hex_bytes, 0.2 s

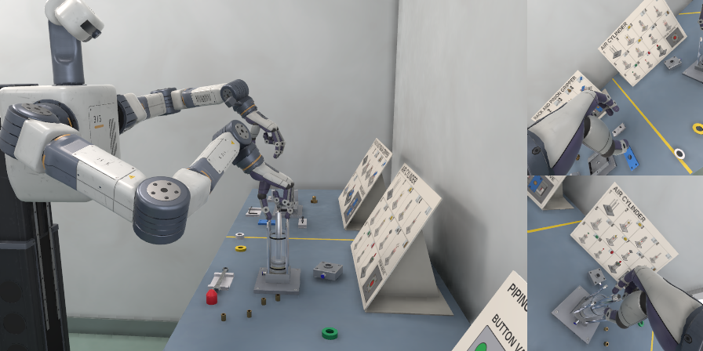R 33 335 1144, 3 100 -2, 100 -3 8, 18, tips 16 24 124, 16 70 126, 6 44 71, -10 41 63, -22 40 56. L 4 243 1521, 0 100 0, -97 0 26, 56, tips 15 -11 124, 24 -82 125, 6 -82 125, -10 -41 66, -21 -39 60. Base. Camera 517, 0 20 98, 100 1 0

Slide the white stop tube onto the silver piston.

7FF8027CE800800800CFC8008008008008008008017FB8188017FC80E8008008008008008008008008006BB800800800800800800800800800800800800800800800800800800
